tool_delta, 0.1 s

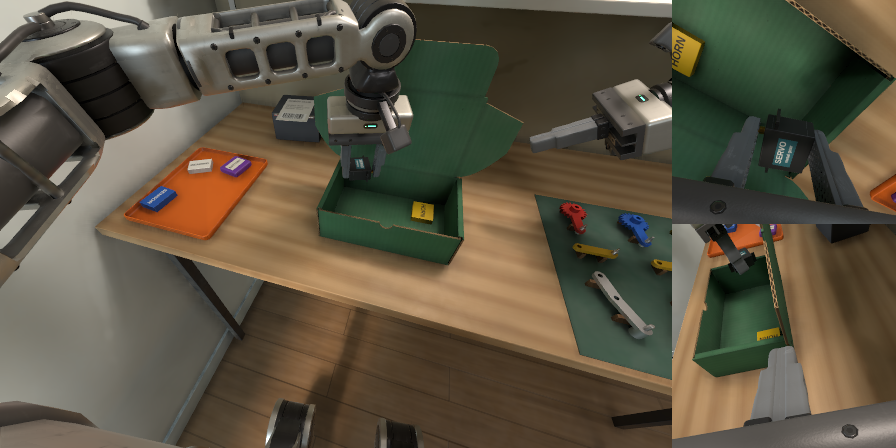R 315 225 365, -81 53 24, 28 0 96, 0. L 43 279 372, -1 99 17, -100 0 -6, 41. Base. Head 9 49. Camera 388, 0 75 66, 100 0 0

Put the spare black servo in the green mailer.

R500500500500500500500 L505450507506500527476 B500500500 E499499
